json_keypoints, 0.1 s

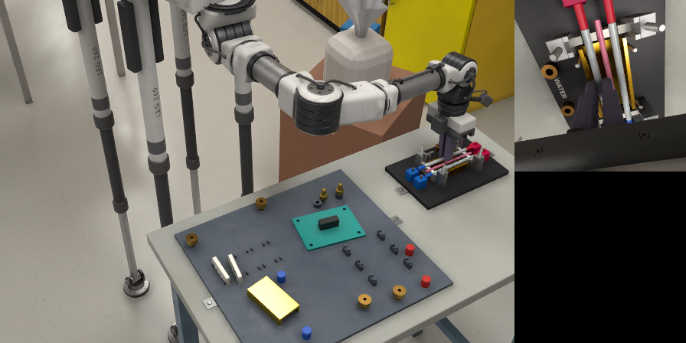R 714 262 39, 11 -4 -99, 96 -26 11, 7. Base. Camera 1258 -885 1038, -54 52 -66, 70 72 0
{"arm": {"points": [701.5, 266.0, 158.6, 701.5, 265.1, 37.8, 727.3, 258.1, 40.9]}, "base": [0.0, 0.0, 0.000]}

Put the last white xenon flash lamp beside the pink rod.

{"arm": {"points": [700.9, 265.3, 158.6, 698.0, 265.2, 37.5, 729.6, 256.6, 41.2]}, "base": [-0.1, 0.0, 0.000]}
